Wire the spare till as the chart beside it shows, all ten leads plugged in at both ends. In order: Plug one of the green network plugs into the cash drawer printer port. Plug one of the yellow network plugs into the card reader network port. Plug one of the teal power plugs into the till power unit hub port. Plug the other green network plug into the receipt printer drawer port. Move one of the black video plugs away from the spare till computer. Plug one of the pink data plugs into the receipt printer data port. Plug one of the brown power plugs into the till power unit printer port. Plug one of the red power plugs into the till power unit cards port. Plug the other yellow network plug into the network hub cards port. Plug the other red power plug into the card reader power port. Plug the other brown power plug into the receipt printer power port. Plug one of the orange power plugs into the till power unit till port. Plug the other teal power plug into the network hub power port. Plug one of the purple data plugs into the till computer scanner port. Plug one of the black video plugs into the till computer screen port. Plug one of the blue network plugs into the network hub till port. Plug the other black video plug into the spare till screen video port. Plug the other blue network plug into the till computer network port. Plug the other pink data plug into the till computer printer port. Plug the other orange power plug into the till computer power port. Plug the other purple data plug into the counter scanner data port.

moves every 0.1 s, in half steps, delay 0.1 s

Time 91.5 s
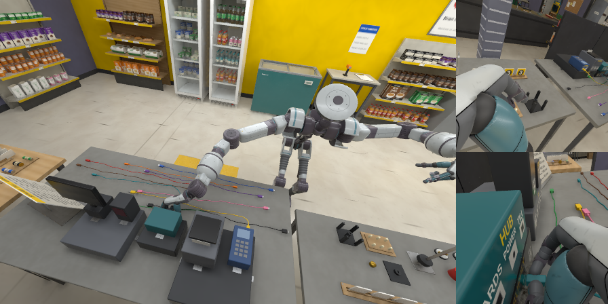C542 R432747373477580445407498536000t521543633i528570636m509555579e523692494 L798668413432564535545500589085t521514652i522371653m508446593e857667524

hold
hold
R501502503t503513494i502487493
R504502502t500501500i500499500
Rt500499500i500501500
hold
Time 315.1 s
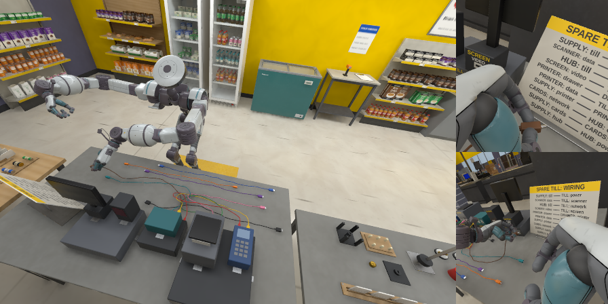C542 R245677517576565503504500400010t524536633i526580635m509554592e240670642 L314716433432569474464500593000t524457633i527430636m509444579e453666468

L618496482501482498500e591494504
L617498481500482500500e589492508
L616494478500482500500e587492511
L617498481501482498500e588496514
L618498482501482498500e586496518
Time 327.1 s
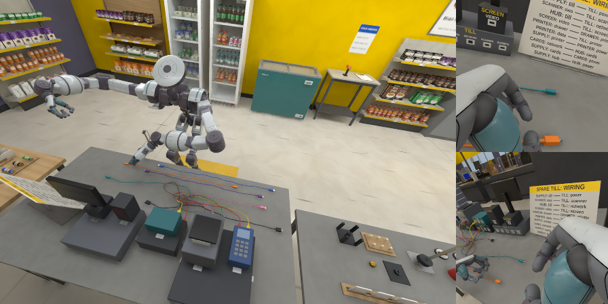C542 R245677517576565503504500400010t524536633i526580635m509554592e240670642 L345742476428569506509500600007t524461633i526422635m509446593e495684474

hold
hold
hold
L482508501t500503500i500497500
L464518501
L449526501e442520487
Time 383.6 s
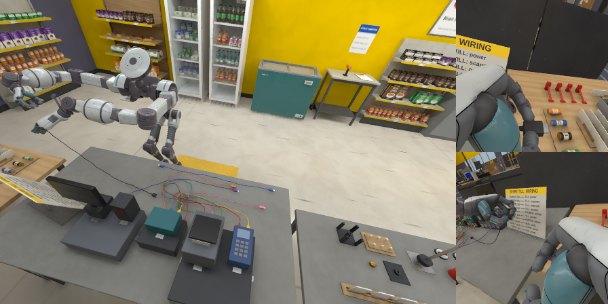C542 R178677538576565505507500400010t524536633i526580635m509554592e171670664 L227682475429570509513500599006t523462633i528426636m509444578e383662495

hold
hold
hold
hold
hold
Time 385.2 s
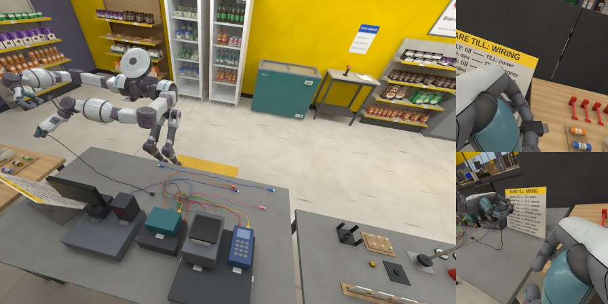C542 R178677538576565505507500400010t524536633i526580635m509554592e171670664 L235683463428569492488500599006t523462633i527427636m509444578e385661495

L580560446499472497500t502486494i503514492e541532497
L577558447501472498500t502484493i503516491e542522500
L582560447501472498500t502481492i504518489e544524500
L583558448501472498500t502479490i504520487e539528501
L585558453501472498500t502483492i504517490e541528501
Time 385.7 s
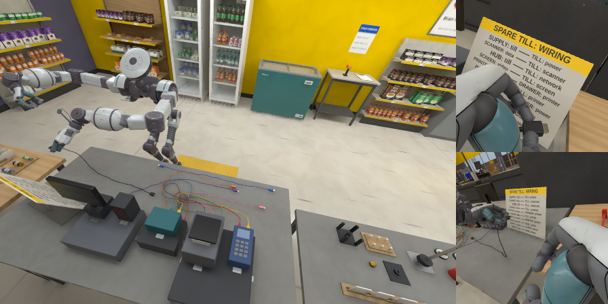C542 R178677538576565505507500400010t524536633i526580635m509554592e171670664 L255697448433569475465500594006t523462633i527427636m509444578e397668495

L585554453501472498500t502484493i503516491e540524503
L587552459502474496500t502482491i500518489e538520504
L591552460503474495500i498516490e540520505
L594552464503474495500i503518489e541520506
L595548465503472497500t502482492e539520507
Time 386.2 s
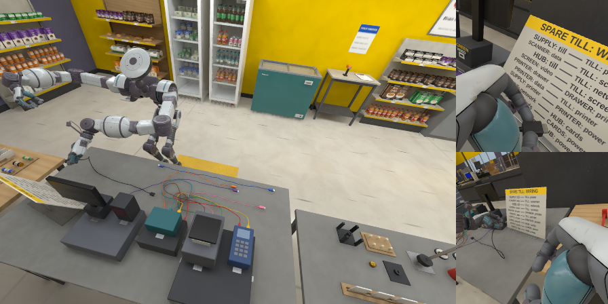C542 R179677538576565505507500400010t524536633i526580635m509554592e171670664 L278711436441571461444500583006t523462633i529427636m509444578e407674496

L596548467504472495500t503482491i497516490e541518508
L594548468504474495500t503484493i497514492e536518508
L595550466504474495500t504481491i495516491e538520509
L593548466503474495500t505482491i493514491e533518509
L593548466503472495500t504485493i499515492e527520508
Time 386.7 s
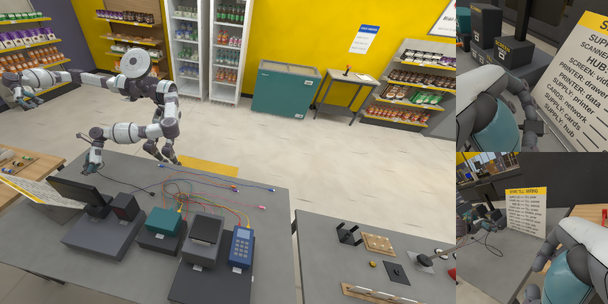C542 R178677538576565505507500400010t524536633i526580635m509554592e171671664 L305725425455574450425499566006t523461633i529427636m509444578e420680498

L588546466504472495500t503488495i500512493e521518507
L582544465504470495500t503485494i501514492e509518504
L570538462504470495500t504483492i503517490e496516500
L561534462505468494500t504480491i504519489e482516496
L552532462505468494500t504478489i503521487e477512494
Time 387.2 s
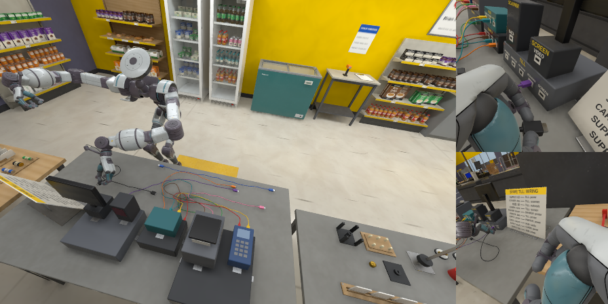C542 R179677538576565505507500400010t524536633i526580635m509554592e171670664 L327736416471577444411500545006t524462633i530427636m509444578e422685499

L545528465503470493500t503481491i501518489e468510492
L540524466503470493500t504478489i504521487e466510493
L537520467504470495500t504476487i505523485e462508491
L535522468504472495500e459514492
L531522466503474495500e461514493
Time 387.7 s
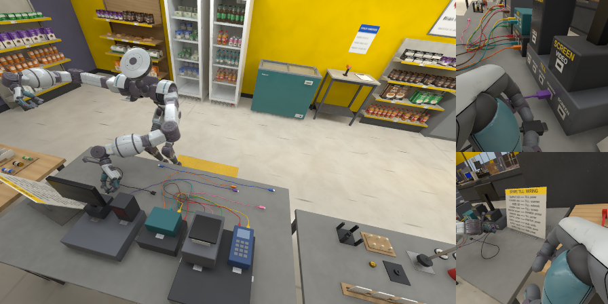C542 R179677538576565505507500400010t524536633i526580635m509554592e171670664 L338742408488580442403502523006t524462633i527427636m509444578e416687498

L522518466503480495500t503478489i504521487
L512516468502486496500
L502506472
L499502482
Lt503481491i503518489
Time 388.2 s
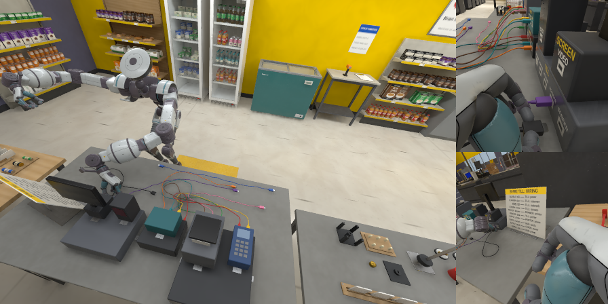C542 R178677538576565505507500400010t524536633i526580635m509554592e171671664 L343747399500582443400505508006t524462633i527427636m509444578e407690496

L500500500t502485493i502515491m500500499
Lt502489496i501511494
hold
Lt502489495m500500501
hold
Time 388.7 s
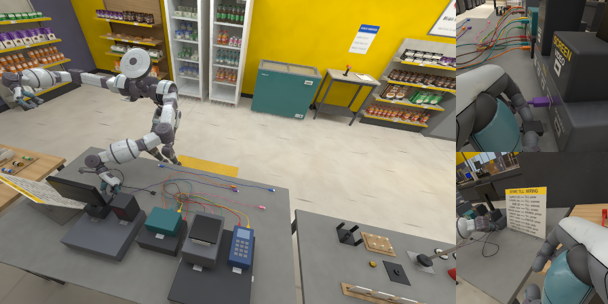C542 R179677538576565505507500400010t524536633i526580635m509554592e171671664 L343747399500582442400505508006t524462634i527427636m509444577e407690496

hold
L501500498496504500500
L501500498491508500500
L502502496487510500500
L500502496488510501500
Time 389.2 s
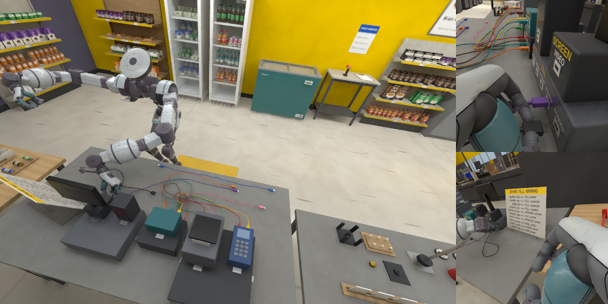C542 R178677538576565505507500400010t524536633i526580635m509554592e171671664 L343746398498579439401505511006t524462633i527427636m509444578e410690497

L500502491493508501500
L498500486495504502500
L496500485e492494498
L495500487
L497498488
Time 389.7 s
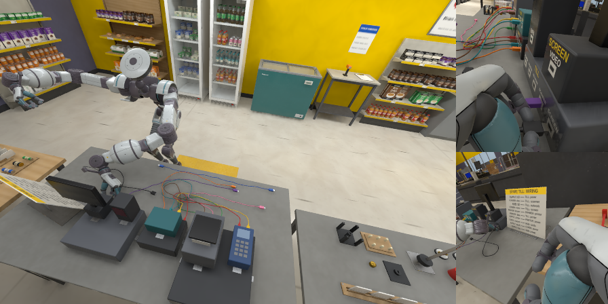C542 R179677538576565505507500400010t524536633i526580635m509554592e171670664 L342747395494576435401505515006t524462633i527427636m509444578e410690497

L500500491
Lt502487495i503513493
Lt502484493i503515491
Lt503482492i503517490
Lt503480491i503519488
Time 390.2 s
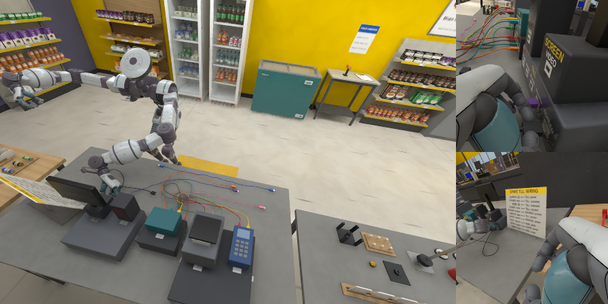C542 R179677538576565505507500400010t524536633i526580635m509554592e171670664 L342746394494576435401505515006t523462633i528427636m509444578e410690497

L497500497t504477489i503522486
Lt504476488i503523485
L498502499
hold
L495502496
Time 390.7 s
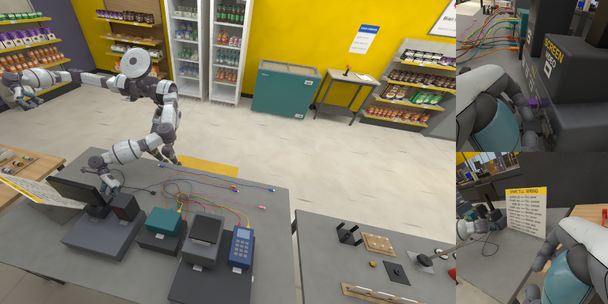C542 R179677538576565505507500400010t524536633i526580635m509554592e171670664 L342746394494576435401505515006t523462633i528426636m509444578e409690497

L495502491
L494502489
L493504486
L492504483
L491504481
